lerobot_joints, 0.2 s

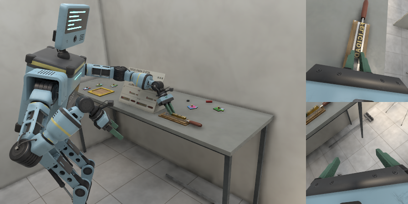R joints 8 56 29 138 -115 86 13, 399 -390 172, 58 16 -79, 27 -96 0, 110. L joints 99 14 -93 47 -79 41 -24, 718 63 45, 39 -48 -79, -76 -65 2, 16. Torso joints 443. Base. Camera 542 -1404 701, 3 93 -36, 100 -6 -6
{"right_j1.pos": 8.3, "right_j2.pos": 55.7, "right_j3.pos": 29.1, "right_j4.pos": 138.4, "right_j5.pos": -115.0, "right_j6.pos": 85.6, "right_j7.pos": 13.1, "right_grip.pos": 100, "left_j1.pos": 99.2, "left_j2.pos": 14.1, "left_j3.pos": -93.2, "left_j4.pos": 47.1, "left_j5.pos": -79.4, "left_j6.pos": 40.9, "left_j7.pos": -23.9, "left_grip.pos": 15, "t1.pos": 443.3, "forward.pos": 0.0, "left.pos": 0.0, "turn_left.pos": 0.0}

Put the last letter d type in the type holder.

{"right_j1.pos": 8.3, "right_j2.pos": 55.6, "right_j3.pos": 29.1, "right_j4.pos": 138.4, "right_j5.pos": -115.0, "right_j6.pos": 85.6, "right_j7.pos": 13.1, "right_grip.pos": 100, "left_j1.pos": 99.2, "left_j2.pos": 14.1, "left_j3.pos": -93.2, "left_j4.pos": 47.1, "left_j5.pos": -79.4, "left_j6.pos": 40.9, "left_j7.pos": -23.8, "left_grip.pos": 27, "t1.pos": 443.3, "forward.pos": 0.0, "left.pos": 0.0, "turn_left.pos": 0.0}
